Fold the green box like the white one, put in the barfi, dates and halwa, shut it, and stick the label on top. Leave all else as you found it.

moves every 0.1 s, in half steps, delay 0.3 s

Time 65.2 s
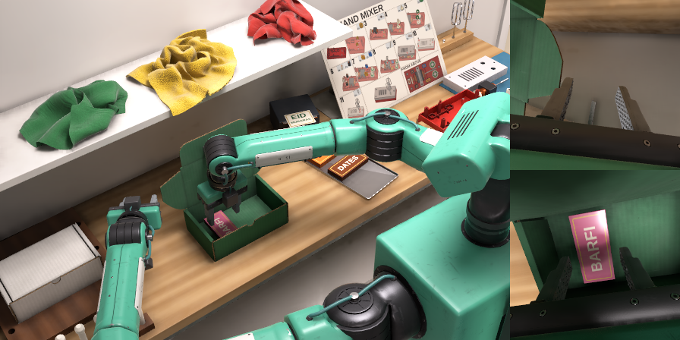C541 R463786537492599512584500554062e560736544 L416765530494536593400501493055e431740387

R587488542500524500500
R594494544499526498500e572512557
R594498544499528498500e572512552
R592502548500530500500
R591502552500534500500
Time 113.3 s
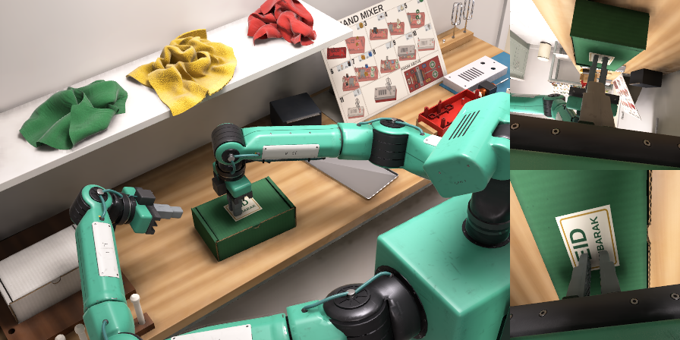C541 R468788537499600504548504412012e561746545 L440765518574553542452498588000e428750407

R499520511
R503516500
R503510500
R503500500
R508490504
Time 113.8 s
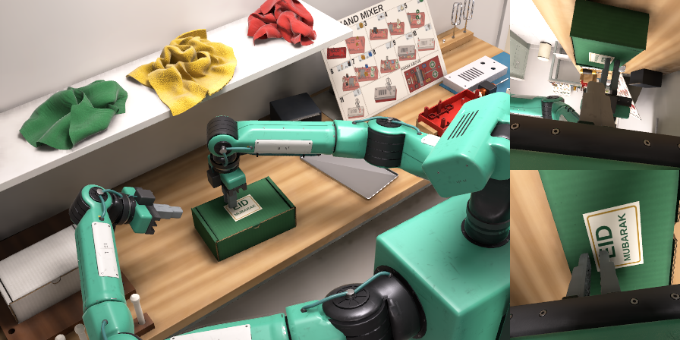C541 R465788544499600504548505413012e559744543 L440765518574553542452498588000e428750407

R535486517
R560492528
R551508523
R521520509
R502516499
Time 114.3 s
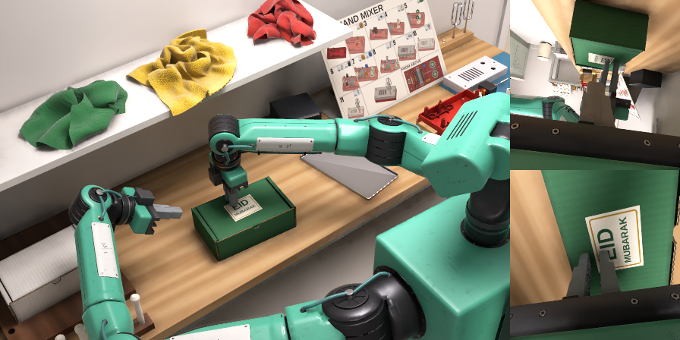C541 R471786547499600505548505413012e565745549 L440765518574553542452498588000e428750407

R500510497
R500500497
R503490495
R513488476
R525492458
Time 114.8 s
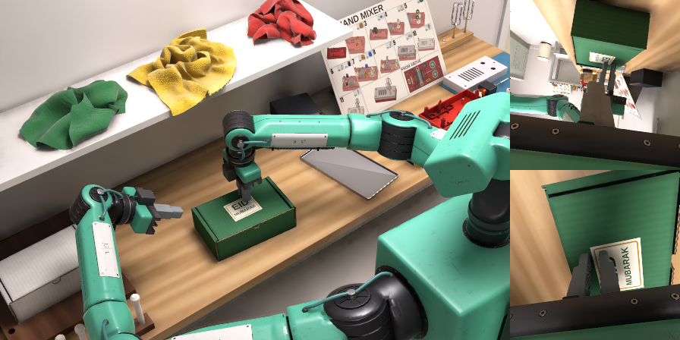C541 R474788549499600505548504413012e567746551 L440765518574553542452498588000e428750407

R520508468e507524502
R508520488e502524496
R503518497
R503510500
R503500500
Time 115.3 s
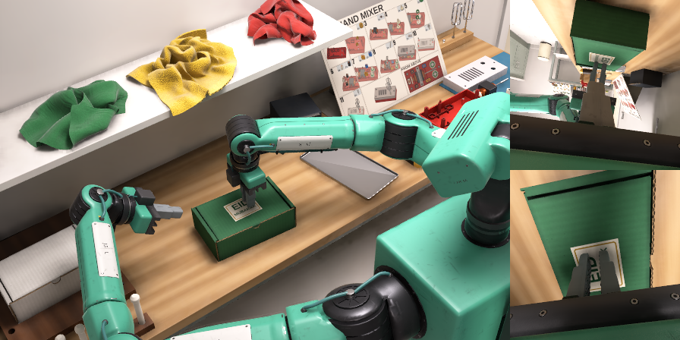C541 R477788542498600505548505413012e569749553 L440765518574553542452498588000e428750407

R503490500
R503488500
hold
R503494497
hold
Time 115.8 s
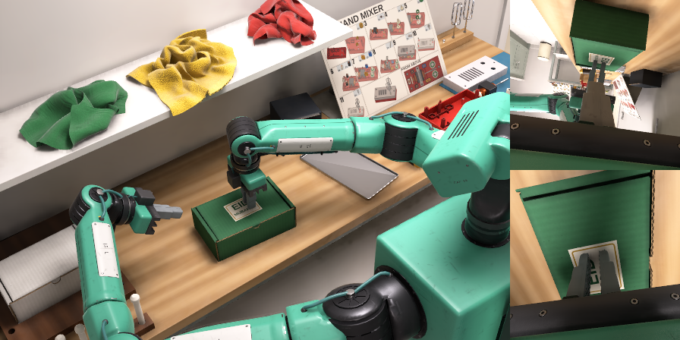C541 R477787543499600505548505413012e569748553 L440765518574553542452498588000e428750407

R503496497500500500540 L503498500500500500540
R509482495501500502540 L504498499500500500540
R518466490504500505540e512474514 L504498499500500500540
R537462485512500508540e533466530 L503496497500500500540
R555466482523500512524e545470538 L503496497500500500538
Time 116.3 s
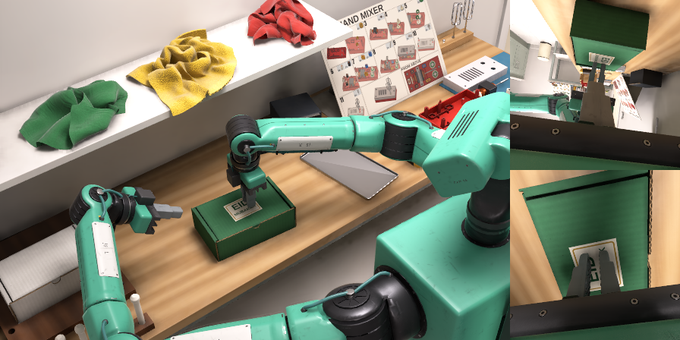C541 R477786542499600505548505413027e570747553 L440765518574553542452498588013e428750407

R568474482529500515500
R572478483530500517500 L503498500
R574478485533498517500e555472535
R574476485533500517500e550452528
R574476482531500515500e541450521
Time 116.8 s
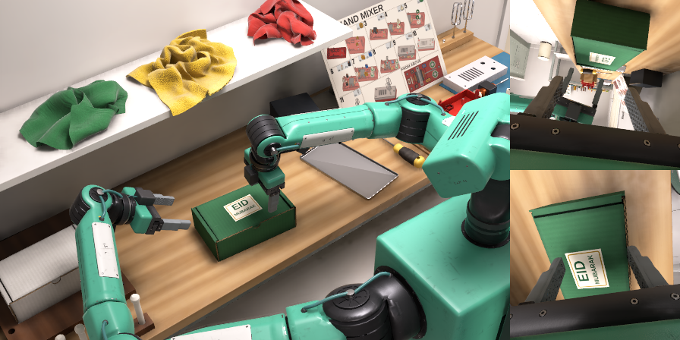C541 R492777538487596525546529416080e583740563 L440765518574553542452498588080e428750407

R571478482530500517500e536448514
R557482486524500513500e528444508
R542486491518500509500e519456505
R522492495
R509498498
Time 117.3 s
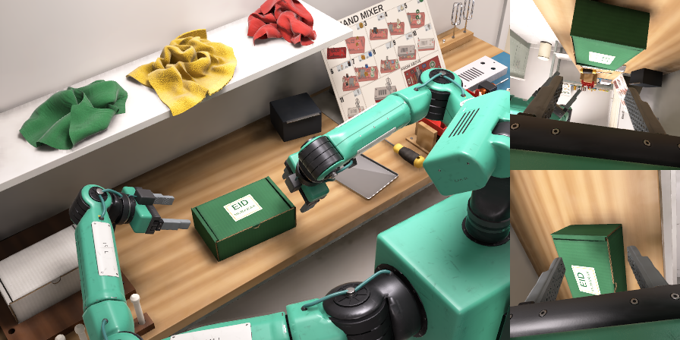C541 R510772534472582551540558429080e594726569 L440765518574553542452498588080e428750407

hold
R503498500500500500500
hold
hold
hold
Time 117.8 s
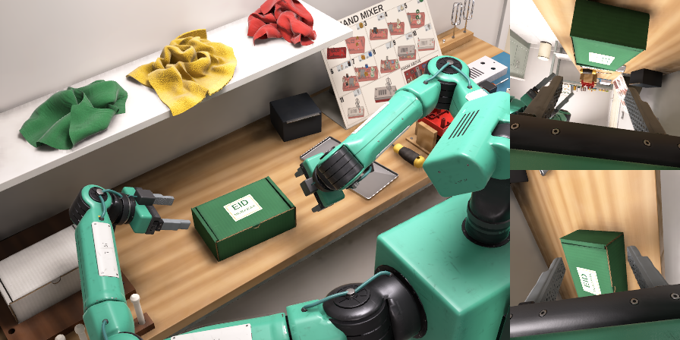C541 R512771534471579554539561431080e595724569 L440765518574553542452498588080e428750407

hold
hold
hold
hold
hold
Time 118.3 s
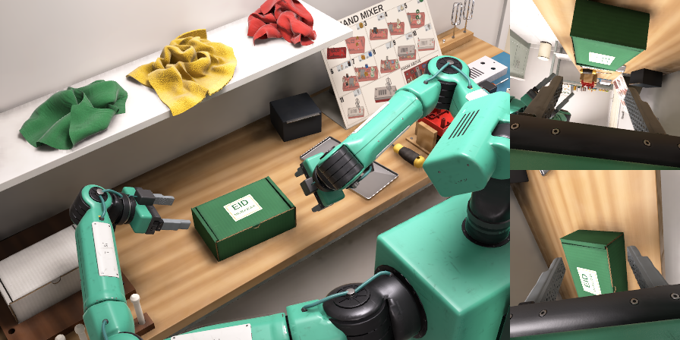C541 R512771534471579554539561431080e595724569 L440765518574553542452498588080e428750407

hold
hold
hold
hold
hold
